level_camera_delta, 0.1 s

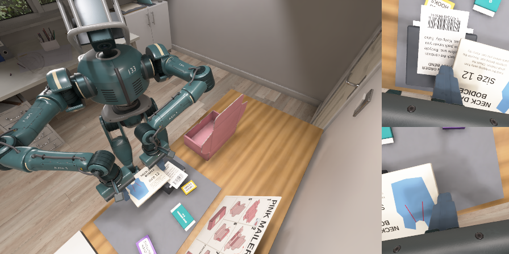R -252 677 239, 9 99 -13, -69 -3 -72, 0. L -130 683 363, 15 99 -9, -67 3 -74, 0. Base. Camera 1621, -1 76 65, 100 1 0

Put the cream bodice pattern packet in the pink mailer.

R511499519502502498500 L502497502497505503501 B500500500
